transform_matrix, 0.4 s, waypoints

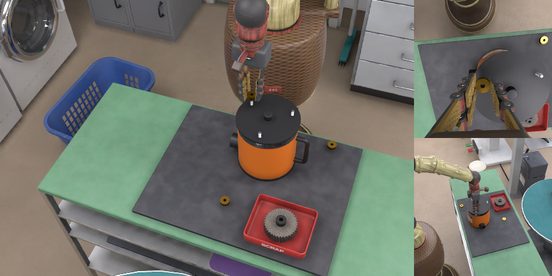R 491 -61 1103, 0 0 -100, 34 94 0, 25. Base. Camera 1472 -16 2124, -62 -12 -78, -10 99 -7
matrix: -0.942 0.337 -0.002 0.491 0.337 0.942 0.004 -0.061 0.003 0.003 -1.000 1.103; gripper: 0.025
base: 0.000 0.000 0.000

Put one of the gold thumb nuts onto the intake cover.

matrix: -0.941 0.337 -0.003 0.490 0.337 0.941 0.004 -0.061 0.004 0.003 -1.000 1.101; gripper: 0.016
